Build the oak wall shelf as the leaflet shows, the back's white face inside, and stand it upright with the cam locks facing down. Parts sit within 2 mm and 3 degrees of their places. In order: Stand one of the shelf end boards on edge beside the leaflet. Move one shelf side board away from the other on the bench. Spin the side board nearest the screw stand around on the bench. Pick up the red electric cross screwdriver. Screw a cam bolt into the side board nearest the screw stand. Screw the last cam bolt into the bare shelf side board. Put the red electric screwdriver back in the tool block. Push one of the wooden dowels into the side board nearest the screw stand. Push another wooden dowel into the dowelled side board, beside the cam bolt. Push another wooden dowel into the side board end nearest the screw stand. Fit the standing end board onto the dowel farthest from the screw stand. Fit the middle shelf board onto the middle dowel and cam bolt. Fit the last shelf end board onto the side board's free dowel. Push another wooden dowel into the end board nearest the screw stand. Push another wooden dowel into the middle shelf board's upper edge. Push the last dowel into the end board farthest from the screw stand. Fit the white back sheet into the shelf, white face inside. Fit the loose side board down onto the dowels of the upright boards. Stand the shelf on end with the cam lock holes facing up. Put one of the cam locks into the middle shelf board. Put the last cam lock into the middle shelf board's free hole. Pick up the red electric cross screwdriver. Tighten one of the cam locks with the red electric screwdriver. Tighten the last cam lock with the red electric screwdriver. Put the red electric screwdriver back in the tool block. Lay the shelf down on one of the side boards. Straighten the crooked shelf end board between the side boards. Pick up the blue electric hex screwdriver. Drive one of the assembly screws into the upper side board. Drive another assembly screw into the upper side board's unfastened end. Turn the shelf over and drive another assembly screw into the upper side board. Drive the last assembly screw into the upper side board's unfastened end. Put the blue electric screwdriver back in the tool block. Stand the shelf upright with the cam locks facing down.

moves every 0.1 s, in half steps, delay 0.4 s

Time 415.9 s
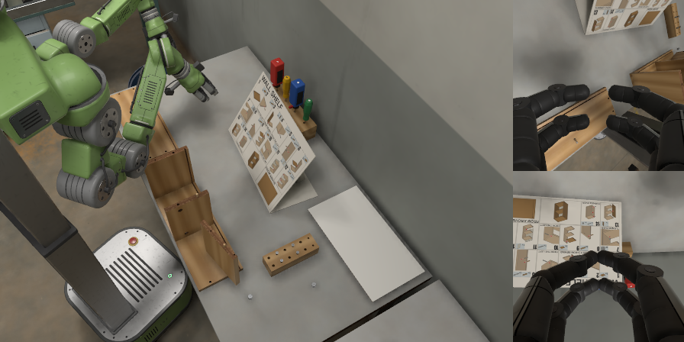C556 R458764510544586525453498588000t518493646i518506646m482506646r482493646e406746430 L418778566536581454501450413018t518517631i518483630m482483631r482517630e356725528

R556464483 L494496488512534492500
R554468477 L494498488512532490500
R560466471502498500500 L494498486510532490500
R570462461504498502500 L494498486510532492500
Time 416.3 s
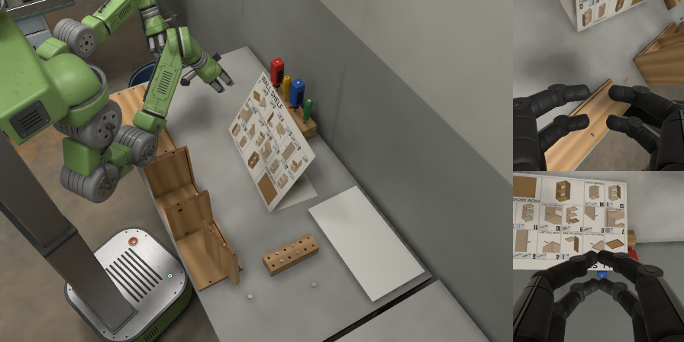C556 R472755511543586526452497588000t518493646i518506646m482506646r482493646e413741437 L416776565530583453477459412018t518517631i518483630m482483631r482517630e357724528

R572464457 L494500486510532492500
R558474461502498502500 L496502486508528492500
R544480468 L496502484508528490500
R544482466502500500500 L496502482508532490500
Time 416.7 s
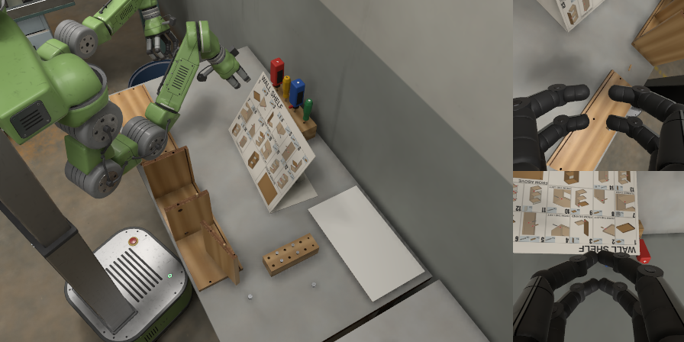C556 R485748507542587527452496587000t518493646i518506646m482506646r482493646e419737439 L415776563524585453453468418018t518517631i518483630m482483631r482517630e357725527

R542482466502500500500r500504499 L496504482508534490500
R526490478 L496506482510532490500
L496506482508530490500e502504488
Ri500496498e500500502 L496506482508530492500e502498490
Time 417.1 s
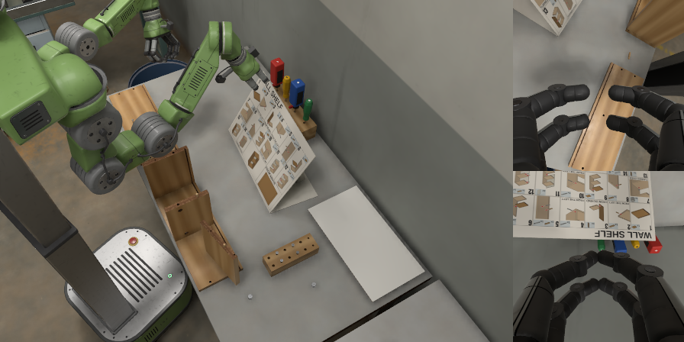C556 R498742500540587529450493587000t518493646i518506646m482506646r482493646e427733439 L414777560520587454434477428018t518517631i518483630m482483631r482517630e358726525

Re500502502 L496508482508528492500e502500490
R496498498e502504502 L496510480508530490500e500506488
Re502504502 L496508478508534490500e500504486
L496512476508536490500
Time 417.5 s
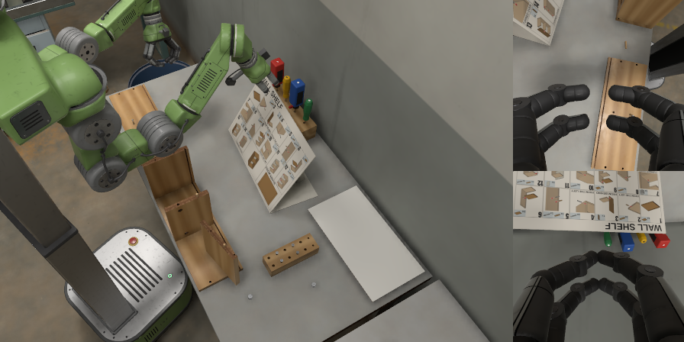C556 R504740495539587530450492586000t518493646i518506646m482507646r482494646e430731438 L414778557516588456419486443018t518517631i518483630m482483631r482517630e358728522

Re516522514 L498512476508534490500e500500484
L498510478506528492500
L498508482504526492500
L498510482506528490500e500506488
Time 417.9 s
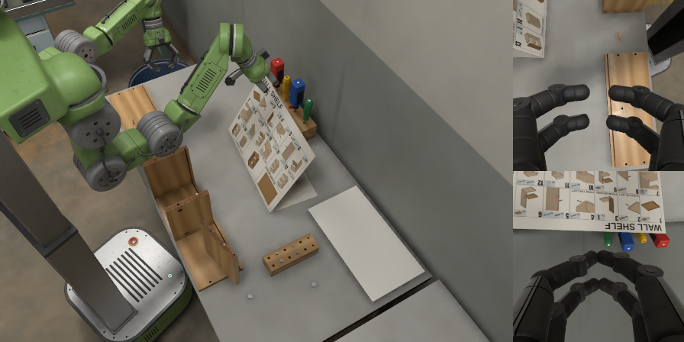C556 R504740495540587530450492587000t518493646i518506646m482507646r482494646e430731438 L413780553511590458406496466018t518517631i518483630m482483631r482517630e357728519

L496512480506528492500
L498504486
hold
Ri500497499 L498500498500500500500
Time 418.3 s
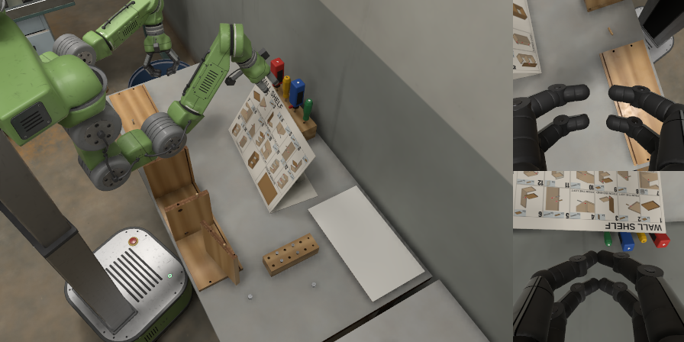C556 R504740495540587530450492587000t518493646i518506646m482507646r482494646e432734439 L413783549508591460401504488018t518517631i518483630m482483631r482517630e357729515

L498500500
hold
hold
L498504490502510496500
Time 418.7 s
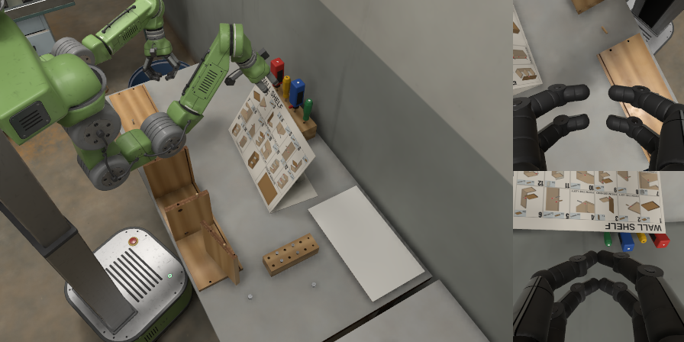C556 R504740495540587530450492587000t518493646i518506646m482507646r482494646e432734439 L413784546507592462400507501018t518517631i518483630m482483631r482517630e356730513

L498512478506526492500
L498516474506534490500
L498516474506534490500e498514484
L500514476506528492500e498510484
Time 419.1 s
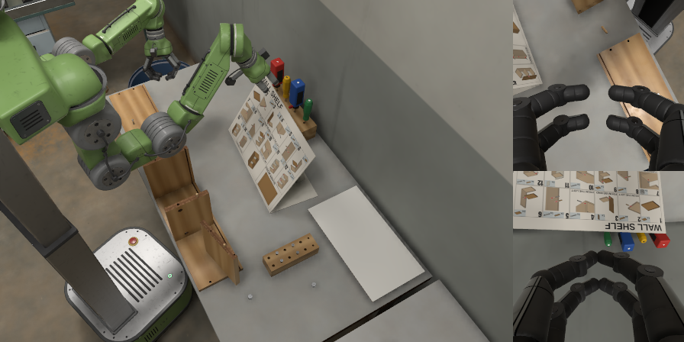C556 R504740495540587530450492587000t518493646i518506646m482507646r482494646e432734439 L413784546507592462400507501018t518517631i518483630m482483631r482517630e356730513

L500512480504524494500
L500514478504526492500
L498518474506532490500
L498522470506536490500
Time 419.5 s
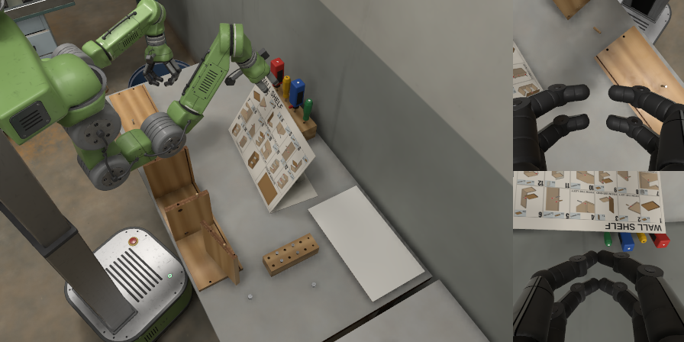C556 R504740495540587530450492587000t518493646i518506646m482507646r482494646e432734439 L413788542505593464404513523018t518517631i518483630m482483631r482517630e355734509

L500522468506538490500
L500522468506536490500
L500524468506536492500
L502524468506536492500
